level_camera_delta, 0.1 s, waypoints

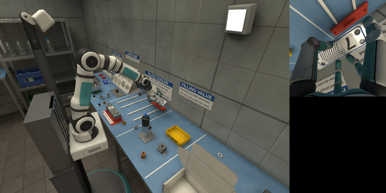R 99 607 1010, 46 81 38, 67 -59 46, 50, tips 0 -32 146, 89 -29 145, 18 28 146, -18 28 146, -90 -29 145. Base. Camera 786, 0 51 86, 100 0 0

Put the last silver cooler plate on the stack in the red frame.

R501500500499500500485t500509497i500500500m498494498r502494498l500500500 B499512500
